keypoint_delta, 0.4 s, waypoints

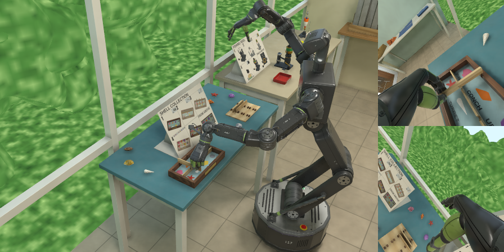R 303 887 2174, 0 100 0, -97 0 24, 96, tips 15 -12 123, 21 106 124, 4 106 125, -13 107 122, -28 104 102. L 44 1319 1514, 5 100 8, 56 -9 82, 1, tips 15 -38 124, 23 -55 125, 6 -54 126, -10 -42 57, -22 -41 52. Base. Camera 1398, 0 57 82, 100 0 0

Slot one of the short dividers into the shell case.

R500500500500500500500500500 L507503507487501485492498492t501492498i499504499m500504498r501501500l501501501 B500500500
